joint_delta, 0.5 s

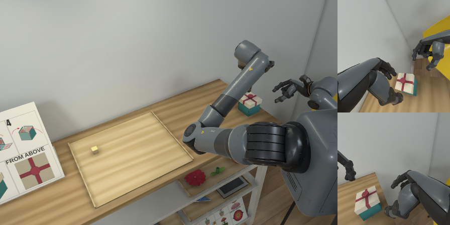R joints 14 24 -29 123 12 -66 80, 574 -46 95, 23 68 -70, 95 -32 0, 33, tips 16 12 123, 27 80 125, 6 44 75, -13 40 67. L joints 42 36 -27 117 45 -94 33, 575 86 165, -4 -3 -100, -92 40 2, 50, tips 17 -14 124, 27 -80 125, 6 -81 124, -13 -41 67. Torso joints 630. Camera -397 480 833, 78 -3 -63, -8 -100 -5

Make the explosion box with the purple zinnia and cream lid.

R500500500500500499500499t500500500i500500500m500500500r500500500 L499502503504505494500501t500500500i500500500m500500500r500500500
